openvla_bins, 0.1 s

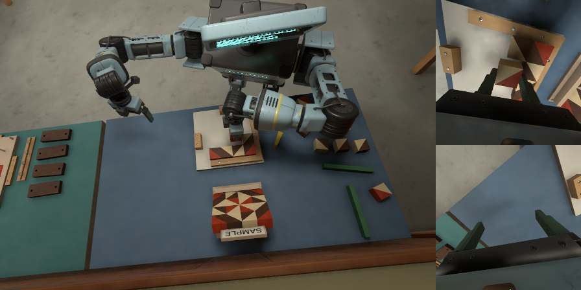R -324 -116 914, 9 37 92, 96 21 -18, 110. L 72 -52 926, 8 38 92, 10 92 -39, 47. Base. Camera 937, -9 -38 -92

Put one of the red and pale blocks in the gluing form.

128 128 128 128 128 128 255 129 130 135 128 128 128 86 128 128 128
